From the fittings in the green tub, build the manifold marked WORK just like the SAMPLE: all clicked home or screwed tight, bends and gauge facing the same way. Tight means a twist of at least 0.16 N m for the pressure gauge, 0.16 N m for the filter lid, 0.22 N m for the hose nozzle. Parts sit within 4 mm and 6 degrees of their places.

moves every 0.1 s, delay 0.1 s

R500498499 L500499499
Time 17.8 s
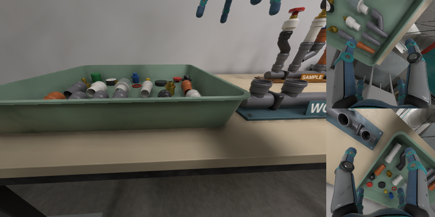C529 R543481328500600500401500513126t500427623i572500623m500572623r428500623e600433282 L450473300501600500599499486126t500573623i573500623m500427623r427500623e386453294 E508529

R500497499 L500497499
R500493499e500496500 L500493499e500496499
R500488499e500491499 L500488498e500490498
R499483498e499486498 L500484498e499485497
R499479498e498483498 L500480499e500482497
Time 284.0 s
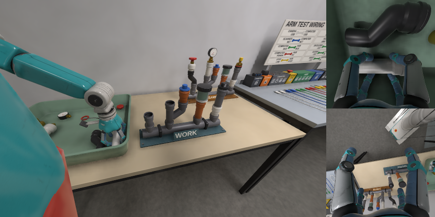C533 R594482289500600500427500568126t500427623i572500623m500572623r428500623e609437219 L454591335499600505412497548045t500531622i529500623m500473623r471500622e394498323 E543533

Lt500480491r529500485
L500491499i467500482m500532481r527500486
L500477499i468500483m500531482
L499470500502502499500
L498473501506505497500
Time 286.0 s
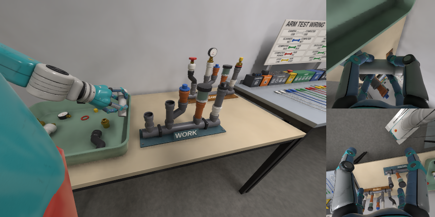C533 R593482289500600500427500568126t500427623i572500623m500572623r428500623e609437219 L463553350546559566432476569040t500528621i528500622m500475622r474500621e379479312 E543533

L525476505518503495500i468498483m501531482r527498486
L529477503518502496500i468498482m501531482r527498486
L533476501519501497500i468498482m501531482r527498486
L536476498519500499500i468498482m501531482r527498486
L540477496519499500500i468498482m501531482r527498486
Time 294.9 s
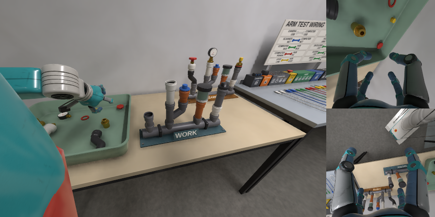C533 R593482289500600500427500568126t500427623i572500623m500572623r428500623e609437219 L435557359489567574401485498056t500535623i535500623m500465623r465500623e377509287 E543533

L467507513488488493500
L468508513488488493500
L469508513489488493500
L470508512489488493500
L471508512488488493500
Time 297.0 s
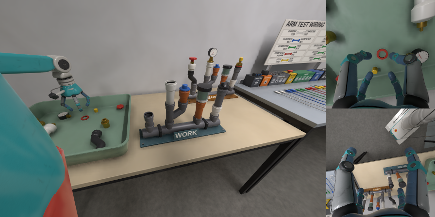C533 R593482289500600500427500568126t500427623i572500623m500572623r428500623e609437219 L393576374500600500426501432056t500535623i535500623m500465623r465500623e382504305 E543533

L495521504500499500500t500492498i489500497m500511497r511500497
L496528504t500497499i496500499m500504499r504500499
L497529503t500492498i489500497m500511497r511500497
L498524501500500501500t500503501i504500502m500495502r495500502
L499518500
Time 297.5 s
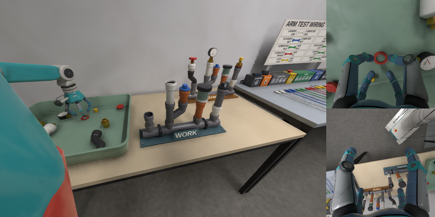C533 R593482289500600500427500568126t500427623i572500623m500572623r428500623e609437218 L392587376501600500427500432043t500529622i527500621m500473621r473500621e388510307 E543533

L499509500i507500502r493500502
hold
Lm500499500
L500498499
hold
L500500500
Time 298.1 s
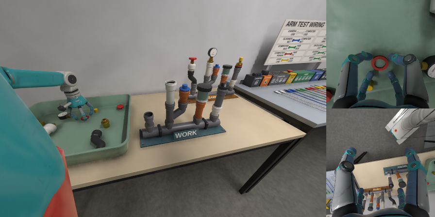C533 R593482289500600500427500568126t500427623i572500623m500572623r428500623e609437219 L391592376500600500427500432051t500532623i533500623m500467623r467500623e390513309 E543533

L500501500
L500502499
L499502499
L499501500
L500499499
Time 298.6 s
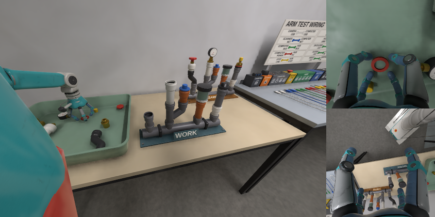C533 R593482289500600500427500568126t500427623i572500623m500572623r428500623e609437219 L391594376500600500427500432051t500532623i533500623m500468623r467500623e391513309 E543533

L500499499
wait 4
L499498500i500500501
L499497500m500499501
hold
hold
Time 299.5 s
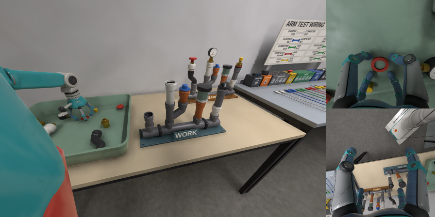C533 R593482289500600500427500568126t500427623i572500623m500572623r428500623e609437219 L391593376500600500427500432052t500532623i533500623m500467623r467500623e391513309 E543533

hold
Lt500496500i494500499m500506499r505500500
hold
Lt500496500i494500499m500506499
Lt500496500i495500500m500505500r505500500
Lt500496500i496500500m500505500r505500500
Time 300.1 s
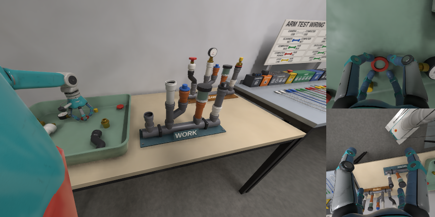C533 R593482289500600500427500568126t500427623i572500623m500572623r428500623e609437219 L391593376500600500427500432042t500528623i527500623m500472623r472500623e391513309 E543533

Lt500496500i496500500m500504500r505500500
Lt500496500i501500500m500502500r505500500
Lt500496500i501500500m500499500r505500500
Lt500499500i499500500m500501500r501500500
Lt500495498i490500497m500510496r509500496
Lm500511496
Lt500495498i491500497m500510497r509500497
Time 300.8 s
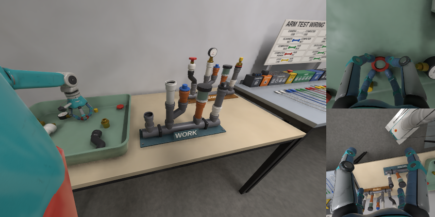C533 R593482289500600500427500568126t500427623i572500623m500572623r428500623e609437219 L391593376500600500427500432031t500521622i523500623m500477622r479500623e391513309 E543533

Lt500497499i491500497r509500497
Lt500496499i490500497m500510497r510500496
Lt500495498i489500496m500511496r511500495
Li487500495m500512495r513500495
Lt500494497i486500494m500514494r514500494
Lt500493496i485500493m500515493r515500493
Lt500492496i484500493m500516493r517500492
Lt500491496i482500492m500517492r518500491
Lt500490495i481500491m500519491r519500490
Li480500490m500520490r520500489
Lt500488494i479500489m500521489r521500489
Li478500489m500522489r523500488
Lt500487493i476500488m500523488r524500487
Lt500486493i475500487m500525487r525500486
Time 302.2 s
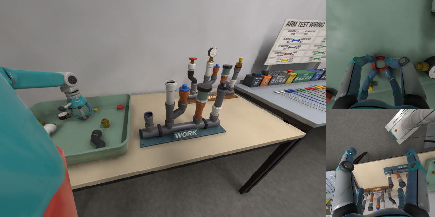C533 R593482289500600500427500568126t500427623i572500623m500572623r428500623e609437219 L391593376500600500427500432028t500519622i522500623m500478623r479500623e391513309 E543533

Lt500485492i474500486m500526486r526500485
Lt500484491i473500485m500527485r527500484
L500493499t500483491i472500484m500528484r528500483
L500480499t500483490i471500483m500529483r529500482
L506468500500502498500t500482490i470500482m500530482r530500481
L517464501500505496500t500481489i469500481m500531481r531500480
L529466502500507495500t500480488i468500479m500532479r532500479
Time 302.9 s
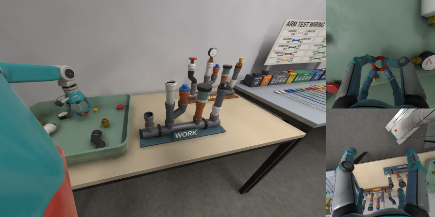C533 R593482289500600500427500568126t500427623i572500623m500572623r428500623e609437219 L394584376502600500426501433027t500519622i522500623m500478623r479500623e387510307 E543533

L538470502500508495500
L544473501500507495500t500485492i475500486m500525486r526500485
L547474501500506496500t500487493i476500487m500524487r524500487
L547475501500506497500
L547477501500506497500
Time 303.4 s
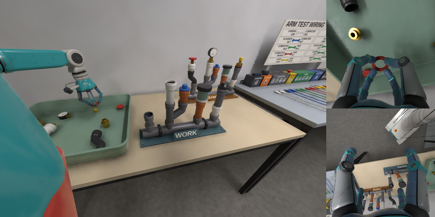C533 R593482289500600500427500568126t500427623i572500623m500572623r428500623e609437219 L418568377510600500417508445028t500519622i522500623m500478623r479500623e387506311 E543533

L547477501501506497500
L547477500501506497500
L548478499501506497500
L548478499501506497500
L548478499500506498500
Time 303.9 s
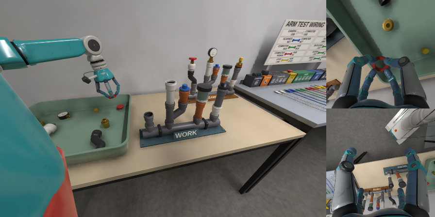C533 R593482289500600500427500568126t500427623i572500623m500572623r428500623e609437219 L442558378514599500412513453028t500519622i522500623m500478623r479500623e393506317 E543533

L548479499500506498500
L548479498501506498500
L548480497501505498500
L548480497501506498500
L548480497501506499500
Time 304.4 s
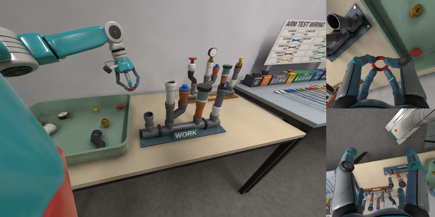C533 R593482289500600500427500568126t500427623i572500623m500572623r428500623e609437219 L471546377517598499408516465028t500519622i522500623m500478623r479500623e409507329 E543533

L549481497501506499500
L549481496501506499500
L549482495502507499500
L549482495502507500500
L549483495501507500500e541491514
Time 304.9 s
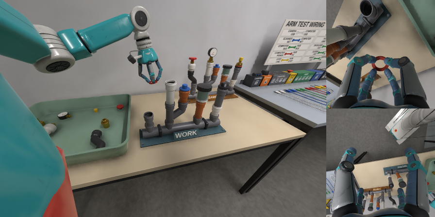C533 R593482289500600500427500568126t500427623i572500623m500572623r428500623e609437218 L498537375518598500404517477027t500519622i522500623m500478623r479500623e429506339 E543533

L550484494501507500500e540485514
L550484493502507500500
L549484492502507500500
L549486492502508501500
L550487491501508502500
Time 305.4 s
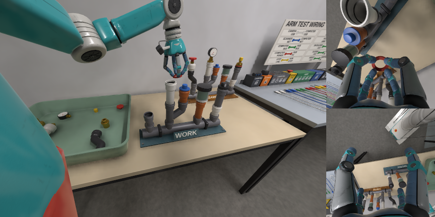C533 R593483289500600500427500568126t500427623i572500623m500572623r428500623e609437218 L523530372517599500402517489027t500519622i522500623m500478623r479500623e448500343 E543533

L550488490501509502500
L550488488502509502500
L550490487502510503500
R499499499 L550493487502511504500
L546496487502511504500
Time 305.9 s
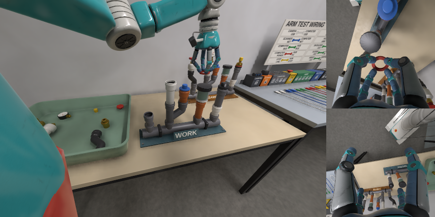C533 R593482289500600500427500568126t500427623i572500623m500572623r428500623e609437218 L553525365510599499401510509027t500519622i522500623m500478623r479500623e482489339 E543533

L541499486502512505500t500484491i473500484m500527484r527500484
L531504488501512505500t500482490i470500482m500530482r530500482
L521508491501510505500t500484491i473500484m500527484r527500484
L510508495501507504500t500486492i475500486m500525486r525500486
L504503498501504502500t500487493i476500487m500524487r524500487
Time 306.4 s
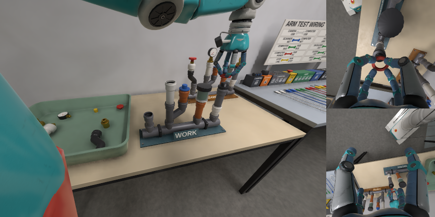C533 R593483289500600500427500568126t500427623i572500623m500572623r428500623e609437219 L568528360502600499404502528027t500519622i522500623m500478623r479500623e501480328 E543533

L500500500
hold
L499499499
hold
hold
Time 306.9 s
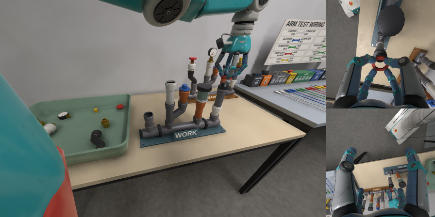C533 R593483289500600500427500568126t500427623i572500623m500572623r428500623e609437218 L568529359501600500405501530027t500519622i522500623m500478623r479500623e504478325 E543533

hold
hold
L499499499500500501500
hold
L499498499
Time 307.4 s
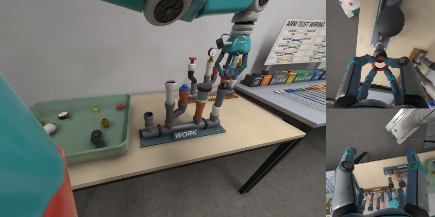C533 R593483289500600500427500568126t500427623i572500623m500572623r428500623e609437218 L568529359500600500405500530027t500519622i522500623m500478623r479500623e504478325 E543533

hold
hold
hold
L499501499499500499500
L499503499499500498500
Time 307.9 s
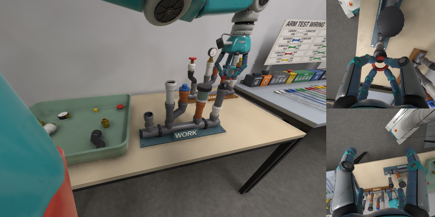C533 R593483289500600500427500568126t500427623i572500623m500572623r428500623e609437218 L568529359500600500405500530027t500519622i522500623m500478623r479500623e504478325 E543533

L499504499499500498500
L499504499498500499500
L500503499498500499500
L500503498499500498500
L499504499
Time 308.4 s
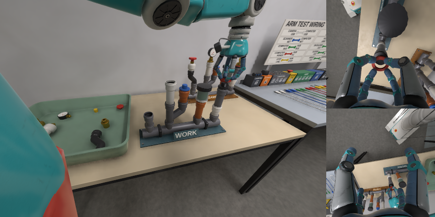C533 R593483289500600500427500568126t500427623i572500623m500572623r428500623e609437219 L568532359502600497405503530027t500519622i522500623m500478623r479500623e503480326 E543533

L498504500
L499504499
L500504499
L499504499
L499504499
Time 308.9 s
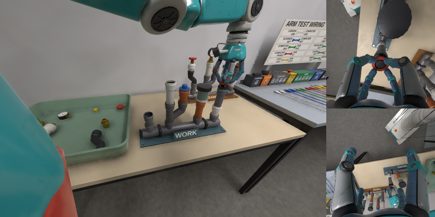C533 R593483289500600500427500568126t500427623i572500623m500572623r428500623e609437218 L568535359503600497405504530027t500519622i522500623m500478623r479500623e502482326 E543533

L499504500
L500504499
L499503499
L499498499
Lt500484491i473500484m500527484r527500484
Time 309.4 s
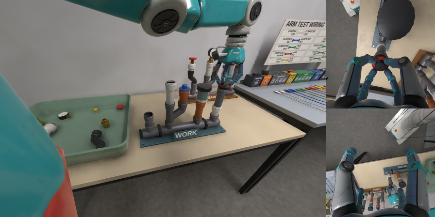C533 R593483289500600500427500568126t500427623i572500623m500572623r428500623e609437219 L568537359503600497405504530027t500519622i522500623m500478623r479500623e503483326 E543533

hold
hold
hold
hold
hold
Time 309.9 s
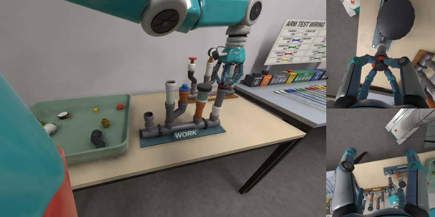C533 R593483289500600500427500568126t500427623i572500623m500572623r428500623e609437218 L568537359503600497405504530027t500519622i522500623m500478623r479500623e502483325 E543533

L499499500t500487493i477500487m500523487r523500487
Lt500497498i490500495m500510495r510500495
Lt500508501i504500500m500496500r495500500
L499497499t500512501i509500500m500491500r490500500
Lt500512502i510500501m500489501r489500501
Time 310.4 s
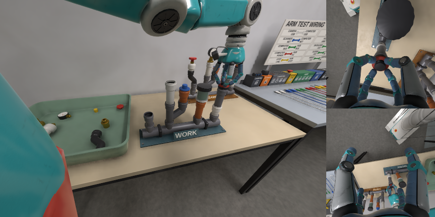C533 R593483289500600500427500568126t500427623i572500623m500572623r428500623e609437218 L568537359503600497405504529031t500522622i523500622m500478622r478500622e502483325 E543533

L499495499t500506501i507500501m500493501r493500501
L497485501
L493474503
L479474508500497499500
L464481513499494498500i499500500
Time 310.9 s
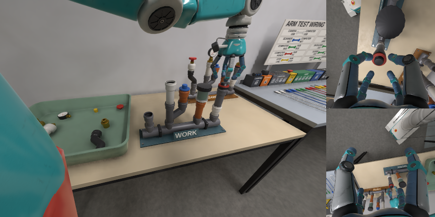C533 R593483289500600500427500568126t500427623i572500623m500572623r428500623e609437218 L566530360504600497404504529049t500531623i531500623m500469623r469500623e500481328 E543533

L453489515499489496500
L449495514499485495500
L447499511499483495500
L447501509498483495500
L447504508498483496500e441511511
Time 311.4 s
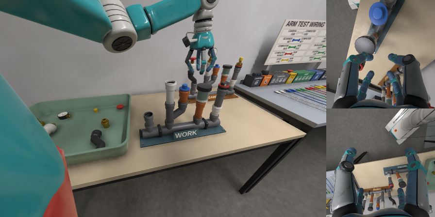C533 R593483289500600500427500568126t500427623i572500623m500572623r428500623e609437218 L540526368513599498401513504049t500531623i530500623m500469623r469500623e473493341 E543533

L447506507498484497500e441505508
L446506506497484498500i501500500e445508501
L446507505497484498500
L447507504498484498500
L447508503498484498500
